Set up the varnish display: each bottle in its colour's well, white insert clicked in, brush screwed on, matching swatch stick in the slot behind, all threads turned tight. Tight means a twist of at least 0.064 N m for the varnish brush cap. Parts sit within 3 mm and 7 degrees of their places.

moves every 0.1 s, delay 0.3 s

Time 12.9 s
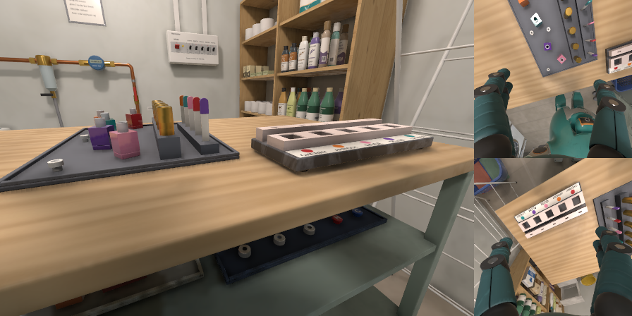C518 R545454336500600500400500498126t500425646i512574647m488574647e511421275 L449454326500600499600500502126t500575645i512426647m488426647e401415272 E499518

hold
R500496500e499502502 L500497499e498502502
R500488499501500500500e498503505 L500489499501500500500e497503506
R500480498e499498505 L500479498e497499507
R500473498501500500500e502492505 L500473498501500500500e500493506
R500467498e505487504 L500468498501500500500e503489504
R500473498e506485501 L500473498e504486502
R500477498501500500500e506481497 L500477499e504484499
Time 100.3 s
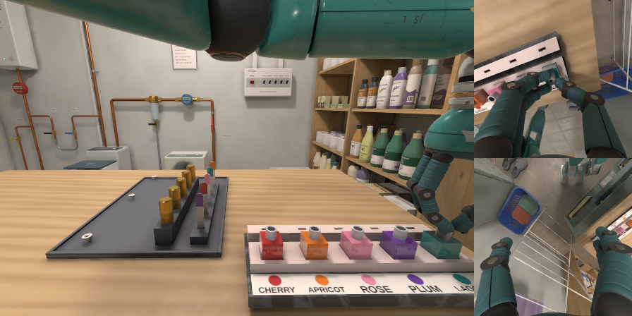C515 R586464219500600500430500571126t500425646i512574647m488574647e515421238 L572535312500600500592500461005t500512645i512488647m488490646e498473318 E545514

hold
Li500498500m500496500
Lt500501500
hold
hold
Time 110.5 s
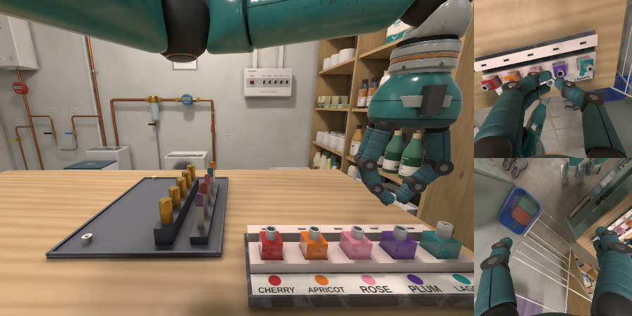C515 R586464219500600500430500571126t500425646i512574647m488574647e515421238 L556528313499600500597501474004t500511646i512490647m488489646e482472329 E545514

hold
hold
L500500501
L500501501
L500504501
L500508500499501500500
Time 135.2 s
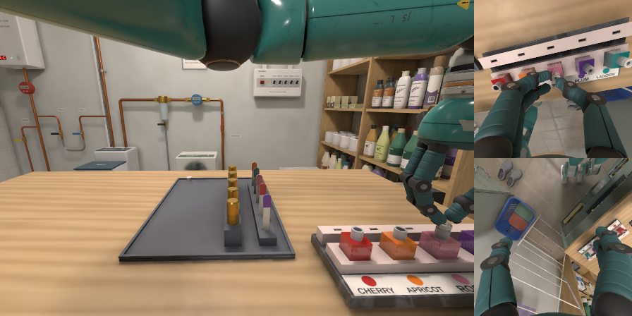C514 R587461214500600500430500572126t500425646i512574647m488574647e516419233 L571530308500600499597500474004t500511645i512490647m488490647e496473315 E545514

L501508500t500495498i500505498m500504498
L501510500t500492496i500507497m500507497
L501511500t500492497i500507497m500507497
L500511500
hold
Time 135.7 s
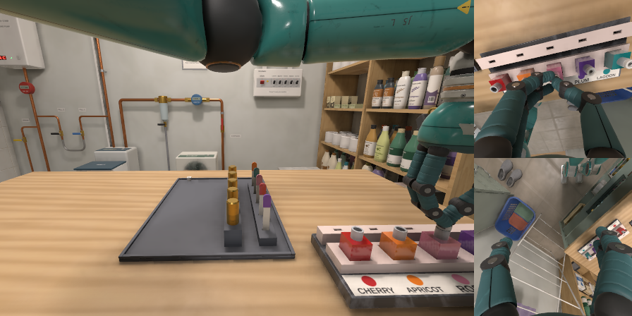C514 R587461214500600500430500572126t500425646i512574647m488574647e516418233 L572531307501600499597499474000t500504643i512496646m488496646e497474315 E545514

hold
hold
L498503501
L498498501t500496499m500506498
L498497500t500500499i500501499m500502499
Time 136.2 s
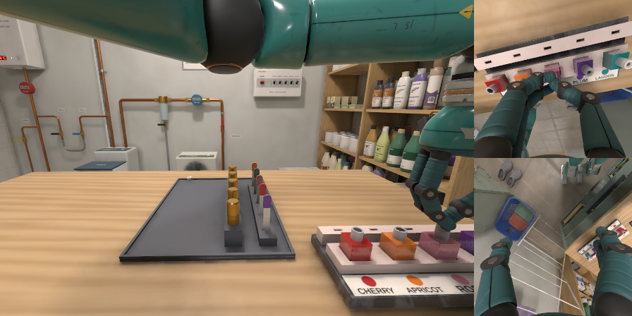C514 R587462214500600500430500572126t500425646i512574647m488574647e516419233 L573532308501600499597499474000t500503643i512496646m488496646e497475315 E545514

Lt500507501i500494500m500494500
Lt500512502i500488501m500488501
Lt500512502
Li500492501
hold
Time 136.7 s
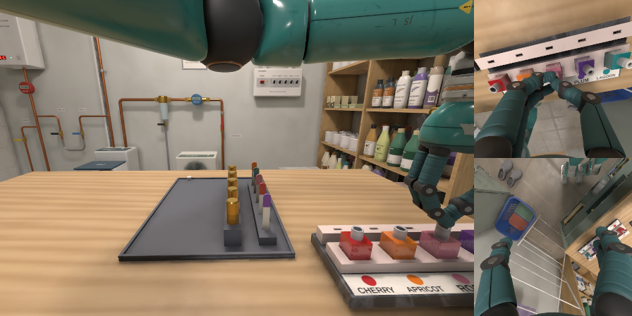C515 R584466214500600500430500572126t500425646i512574647m488574647e513423232 L569535307500600499597500475000t500507644i512494645m488494646e494478314 E545514

hold
L501501500
L503505499
L505510499
hold
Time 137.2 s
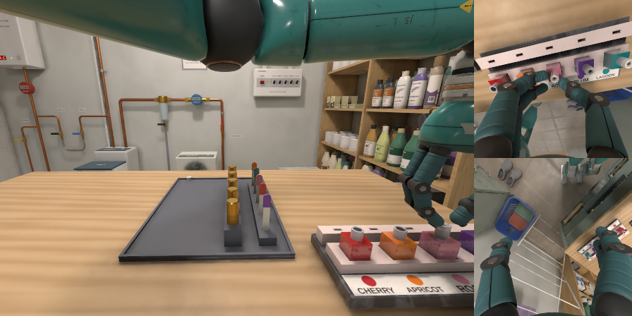C514 R587461214500600500430500572126t500425646i512574647m488574647e516418233 L572531307500600499597500474015t500517646i512484647m488485647e497474315 E545514

L501503500
hold
Lt500495500i500505500m500506500
hold
Lt500495500i500505500
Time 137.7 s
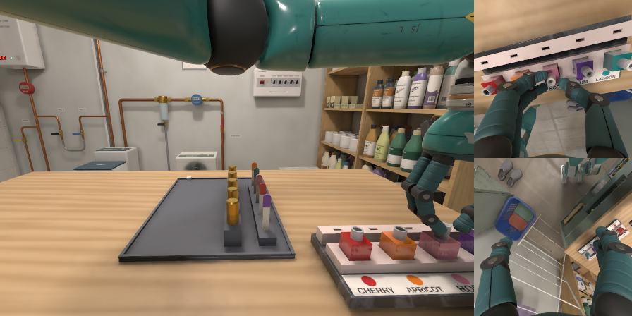C515 R584466214500600500430500572126t500425646i512574647m488574647e513423232 L570538307500600499597500475015t500517646i512484647m488485647e495480313 E545514

Lt500495500i500506500m500506500
Lt500499500i500501500m500506500
Lt500497499i500503499m500503499
Lt500494497i500505497m500504497
Lt500491496i500506497m500505497
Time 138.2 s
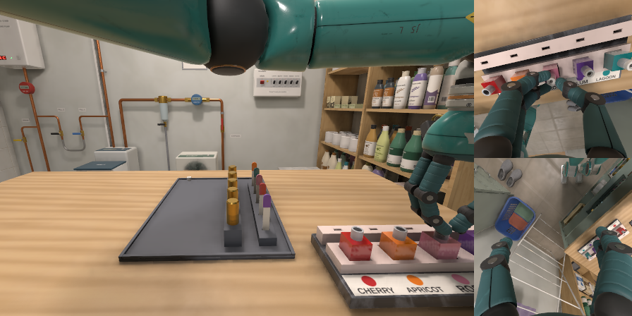C514 R587461214500600500430500572126t500425646i512574647m488574647e516419233 L573533307500600499597500474005t500512646i512489648m488491648e498475313 E545514

L500498500
L500493499i500506498m500506498
L500492499
hold
L500499500
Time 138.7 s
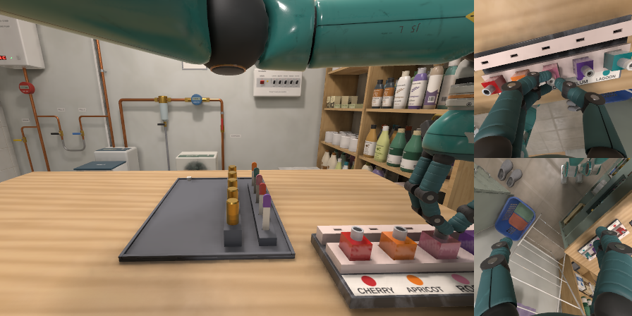C514 R587461214500600500430500572126t500425646i512574647m488574647e516419233 L573532307500600499597500474003t500511645i512490646m488491647e498474313 E545514

hold
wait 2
L500505501
L500509501t500494498i500504498m500505498
L500508500t500498499i500502499m500502499
L500502500t500501500i500499500m500499500
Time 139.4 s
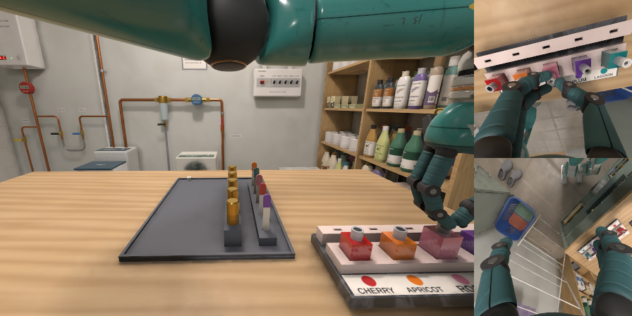C514 R587461214500600500430500572126t500425646i512574647m488574647e516419233 L573532307500600499597500474003t500511645i512490647m488491647e498474313 E545514

Lt500502500i500498500m500498500
Lt500503500i500497500m500496500
Lt500504500i500496500m500495500
Lt500506500i500493500m500491500
Lt500504500i500495500m500494500
hold
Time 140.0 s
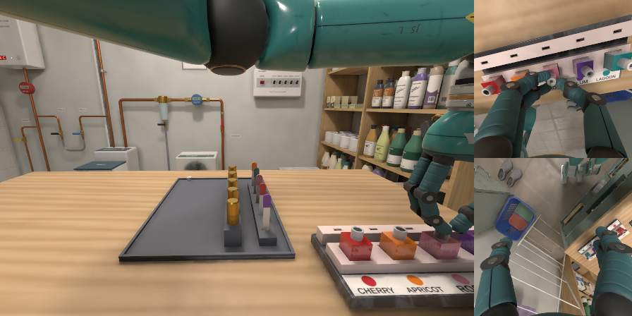C514 R587461214500600500430500572126t500425646i512574647m488574647e516419233 L573533307500600499597500474009t500514646i512487647m488489647e498475313 E545514

hold
hold
hold
L499489501
L497479504t500502500i500499500m500499500
L488476514
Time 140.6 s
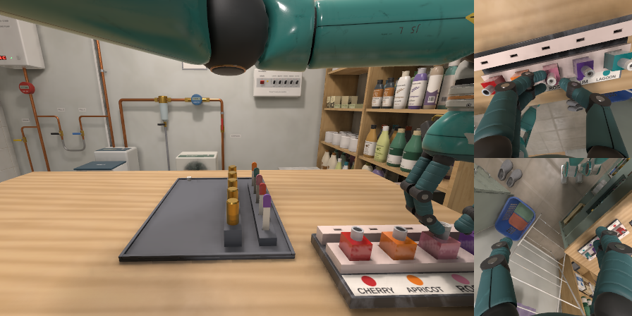C514 R587461214500600500430500572126t500425646i512574647m488574647e516419233 L573534307500600499597500474020t500519646i512482647m488482647e498475313 E545514

L477483525500501500500
L469491534500502500500
L465497538
L464500539500502501500
L465499538
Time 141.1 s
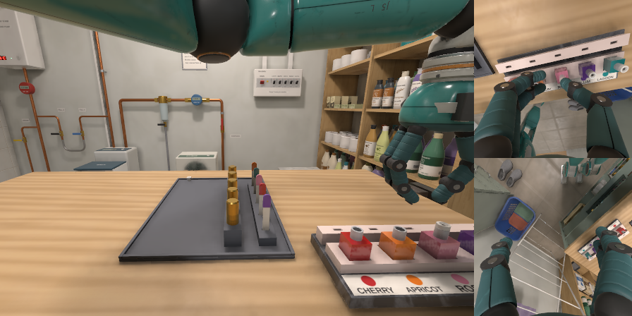C515 R584466214500600500430500572126t500425646i512574647m488574647e513423233 L560529318500600500596500473022t500521646i512481647m488481647e487475320 E545514

L465500539500502500500
L464500539500502500500
L464501539
L464500539500502501500
L464500539
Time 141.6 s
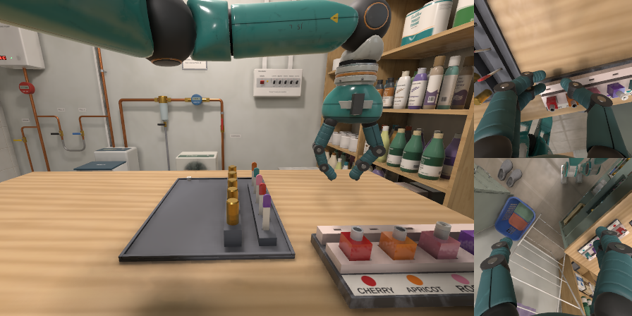C514 R587461214500600500430500572126t500425646i512574647m488574647e516419233 L544524340500600500595500470022t500521646i512481647m488481647e471470330 E545514

L465499539500502500500
L464500539
L464500539501502500500
L464500539
L464500538500502501500
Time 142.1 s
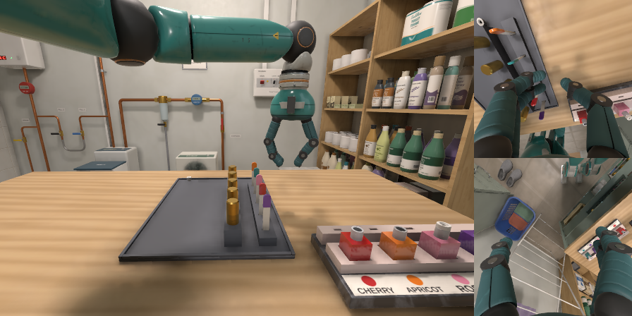C514 R587461214500600500430500572126t500425646i512574647m488574647e516419233 L525524361500600499594499467022t500521646i512481647m488481647e457469333 E545514

L464500538
L466502537500502500500
L469508534
L475515527501501501500
L483521519501501501500
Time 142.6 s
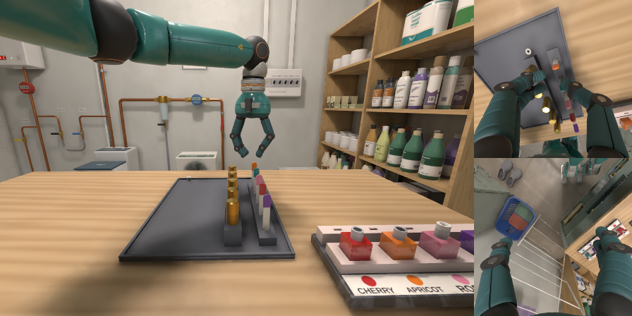C514 R587461214500600500430500572126t500425646i512574647m488574647e516419233 L509524380500600499593499464022t500521646i512481647m488481647e450468334 E545514

L490523511
L494523506
L498520503
L500518501
L500515500
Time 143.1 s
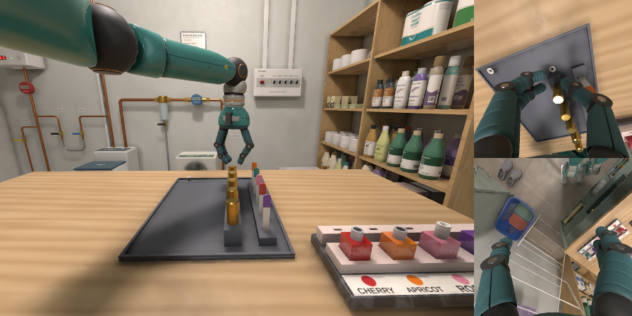C514 R587461214500600500430500572126t500425646i512574647m488574647e516419233 L500535389500600500593500462022t500521646i512481647m488481647e450473334 E545514

L500509500
hold
hold
hold
L501509500
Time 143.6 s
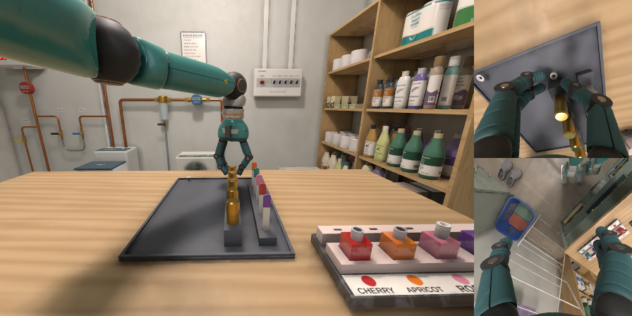C514 R587461214500600500430500572126t500425646i512574647m488574647e516419233 L500541390500600500593500462022t500521646i512481647m488481647e451476334 E545514

L501518500501500499500
L501521500
L501516501
L500509500
L500503500
hold
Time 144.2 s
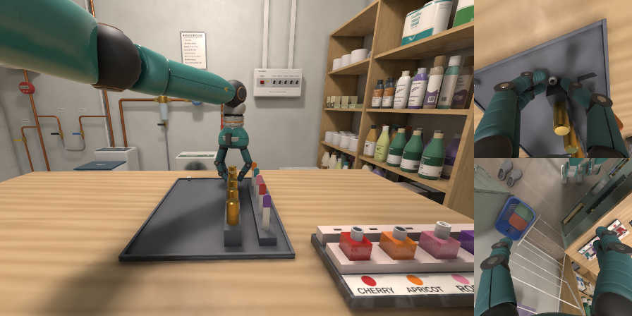C514 R587461214500600500430500572126t500425646i512574647m488574647e516419233 L500548390501600501593500462022t500521646i512481647m488481647e452480333 E545514

Lt500495500i500504500m500505500
Li500505500m500506500
Lt500495500i500505500m500506500
Lt500495500i500505500m500506500
Lt500495500i500505500m500506500
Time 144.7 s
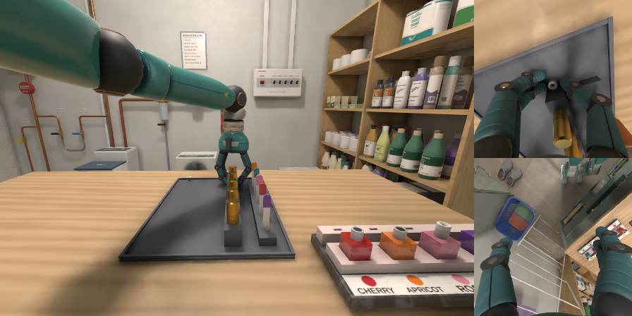C514 R587461214500600500430500572126t500425646i512574647m488574647e516419233 L501549390501600501593499462016t500517646i512483647m488484647e452480333 E545514

Lt500495500i500505500m500506500
Lt500500499i500505500m500501499
Li500505500
Li500506500
Lt500495499i500501499m500506499
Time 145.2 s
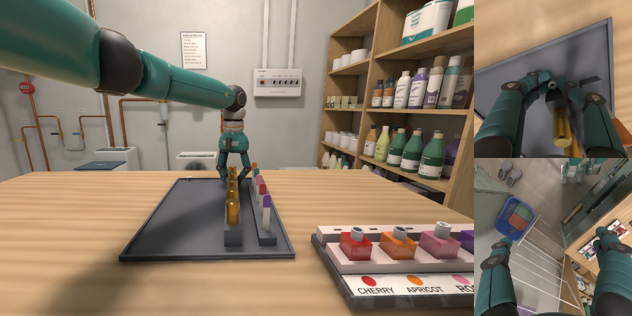C514 R587461214500600500430500572126t500425646i512574647m488574647e516419233 L501549390501600501593500462008t500514646i512491647m488488648e452480333 E545514

L500499500t500493498i500501498m500507498
L500497502
L501496505
L502499506
L502503505t500497499m500505498
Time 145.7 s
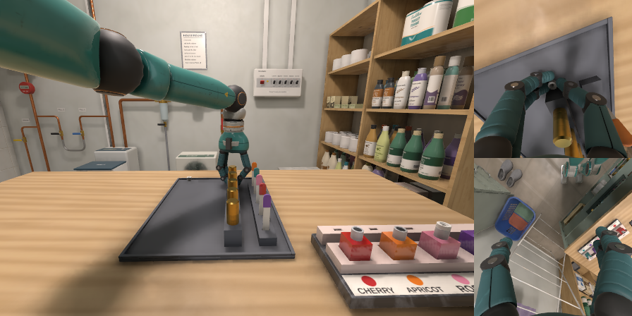C514 R587461214500600500430500572126t500425646i512574647m488574647e516419233 L501549390501600501593500462004t500513645i512494645m488488648e452480333 E545514

Lt500499499m500502499
Lt500501500i500499500m500499500
Lt500502500i500498500m500498500
Lt500503500i500496500m500497500
Lt500505500i500495500m500496500
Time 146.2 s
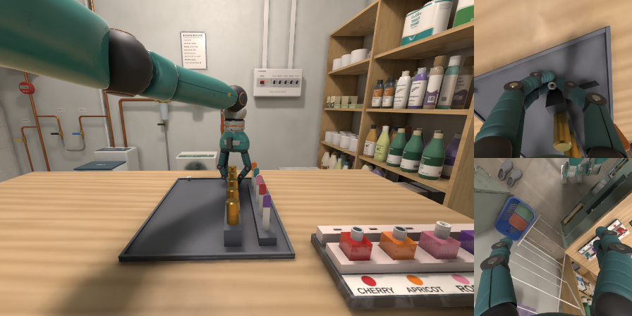C515 R584466214500600500430500572126t500425646i512574647m488574647e513423232 L498554391501600501593499463006t500514645i512494645m488487648e453485332 E545514

Lt500507500i500490501m500493499
Lt500504500i500490501m500495499
Lt500502500i500492501m500497499
hold
hold
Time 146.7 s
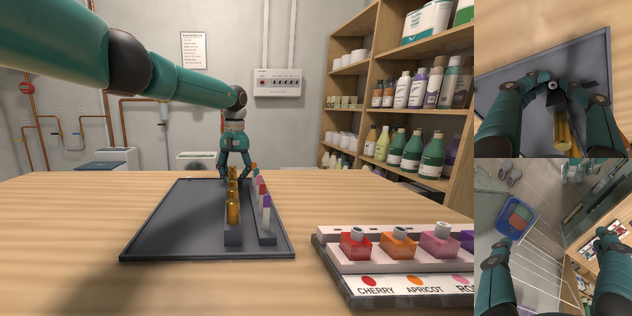C514 R587461214500600500430500572126t500425646i512574647m488574647e516419233 L501549392501600501593499462020t500520645i512485646m488481647e456481333 E545514

L500495500
L500490499
L500488497
L500491496
L500494497
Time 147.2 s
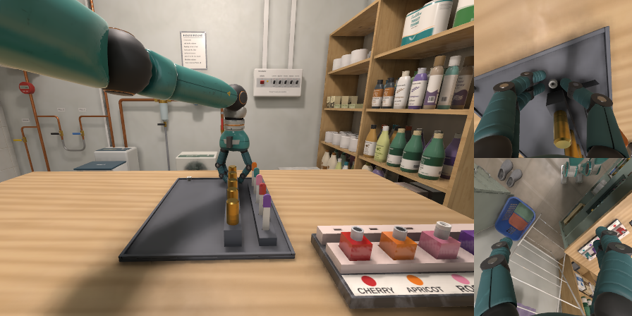C514 R587461214500600500430500572126t500425646i512574647m488574647e516419233 L501546392501600501593500462023t500520645i512481646m488480647e455480333 E545514

hold
hold
hold
L500490500
L500480500
L500471501
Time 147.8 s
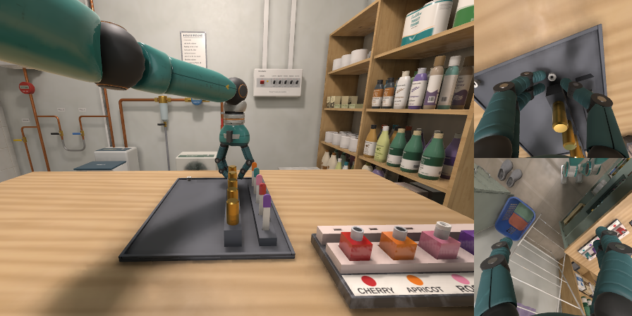C514 R587461214500600500430500572126t500425646i512574647m488574647e516419233 L501544391501600501593500462023t500520645i512481646m488480647e453478333 E545514

L500467500
L501464500
L500466500
L500473500
L500479500
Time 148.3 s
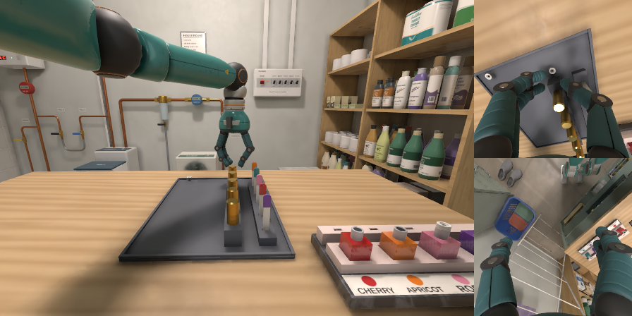C514 R587461214500600500430500572126t500425646i512574647m488574647e516419233 L501529391501600501593500462023t500520645i512481646m488480647e451471334 E545514

L500489500
hold
hold
L500500500
B500500499
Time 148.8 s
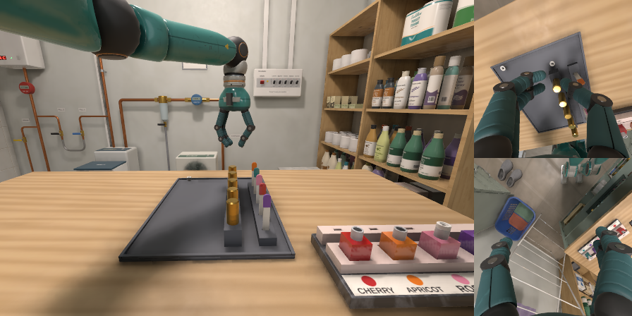C514 R587461214500600500430500572126t500425646i512574647m488574647e516419233 L501520391501600501593500462023t500520645i512481646m488480647e452466334 E545514

B501498491
B502494476
B503490458
Lm500501500 B504487445
B505485436
B505484433
